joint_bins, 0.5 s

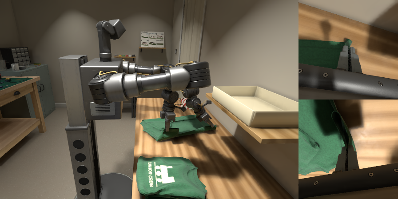R joints 103 15 -108 127 -69 1 14, 390 -105 77, -1 3 -100, 10 -99 -3, 3. L joints 90 -5 -113 66 -50 -30 -22, 712 -25 47, 68 -7 -73, -4 -100 6, 3. Torso joints 680. Base. Camera 180 -932 566, 11 93 -34, 99 -11 2

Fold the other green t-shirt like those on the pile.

131 97 138 112 123 139 146 0 130 150 133 152 137 124 134 4 128 128 128 128
